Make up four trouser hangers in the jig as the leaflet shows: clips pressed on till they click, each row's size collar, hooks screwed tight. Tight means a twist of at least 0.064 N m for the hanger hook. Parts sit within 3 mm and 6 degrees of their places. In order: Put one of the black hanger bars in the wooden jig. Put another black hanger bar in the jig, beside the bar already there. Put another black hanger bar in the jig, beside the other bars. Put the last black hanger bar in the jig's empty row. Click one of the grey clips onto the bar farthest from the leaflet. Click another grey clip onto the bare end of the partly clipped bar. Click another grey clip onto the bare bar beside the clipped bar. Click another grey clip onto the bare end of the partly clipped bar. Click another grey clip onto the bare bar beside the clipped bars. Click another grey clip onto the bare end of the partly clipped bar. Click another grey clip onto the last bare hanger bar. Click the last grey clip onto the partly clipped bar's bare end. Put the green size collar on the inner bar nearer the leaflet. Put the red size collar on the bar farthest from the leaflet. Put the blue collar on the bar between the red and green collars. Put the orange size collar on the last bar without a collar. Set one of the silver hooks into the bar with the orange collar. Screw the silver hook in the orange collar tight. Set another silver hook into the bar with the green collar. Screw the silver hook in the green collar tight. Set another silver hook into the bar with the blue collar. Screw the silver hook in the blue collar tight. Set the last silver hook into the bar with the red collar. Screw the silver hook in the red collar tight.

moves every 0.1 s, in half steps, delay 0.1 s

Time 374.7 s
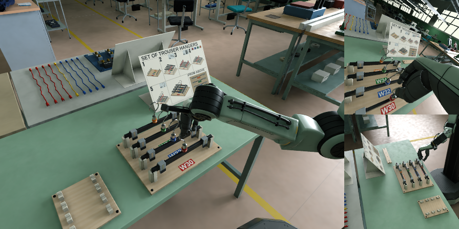C539 R515630387485599505521498598014t520540649i527573650m505573650r484574645e607594346

R500498502494530500500
R498496500502476498500
R502490496508442494500t500500501
R502484496508434492500
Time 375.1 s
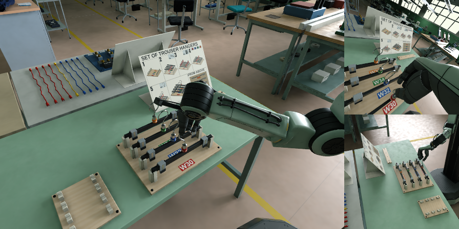C539 R514629387485599505526499597014t520540648i527573650m505573650r484574645e601592346

R500484496506434492500
R498488496504434492500
R498494498504434490500
R500498498502434490500
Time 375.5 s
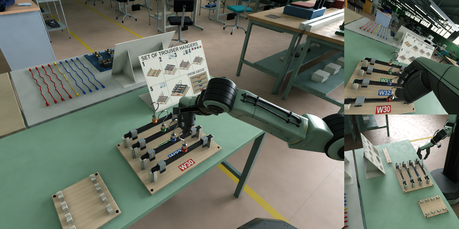C539 R514626386491600503469495595014t520540649i527573650m505572650r484574645e615596346

R502500498500434490500
R502500498500434492500
R502500498500434492500
R500500498498434494500
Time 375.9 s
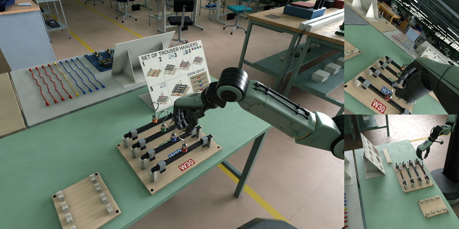C539 R515626385497600501431497572014t520540649i527573650m505572650r484574645e619597347

R502500498498436496500
R504500498498438498500
R504500498498436500500
R504500500500434504500
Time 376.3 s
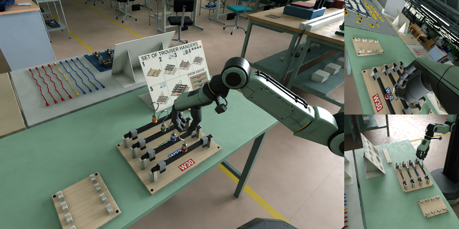C539 R516626385501600500405500530014t520540649i527573650m505572650r484574645e621598350

R506500500502434506500
R506500500502436506500
R506502500504434506500
R506502502506434506500
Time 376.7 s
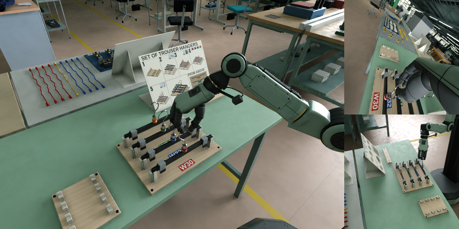C539 R517626385496600502402496480014t520540649i527573650m505572650r484574645e619597354

R504500502506434506500
R504502502508434504500
R504502502508434504500
R504504502508434502500
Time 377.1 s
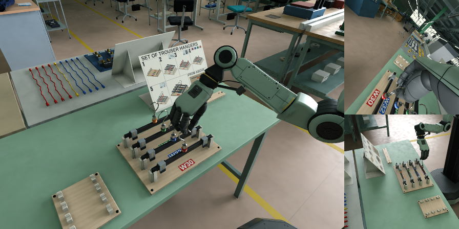C539 R517626385489599505425495434014t520540649i527573650m505572650r484574645e613595360

R504508504510434500500
R504514504510434498500
R502514502508448498500
R500506502504474498500
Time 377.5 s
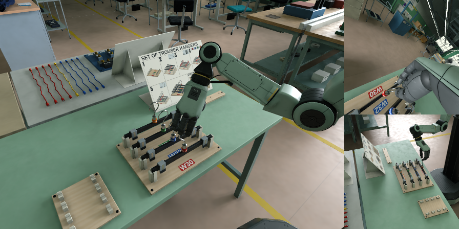C539 R518629386485599506469501405014t520540649i527573650m505572650r484574645e602589367

R500500500
hold
hold
hold
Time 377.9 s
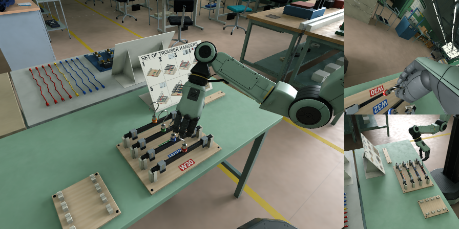C539 R518629386485599506472501404014t520540649i527573650m505572650r484574645e601589368

R498506498494530500500
R498510496490558500500
R500506496490568500500
R500502498490570500500
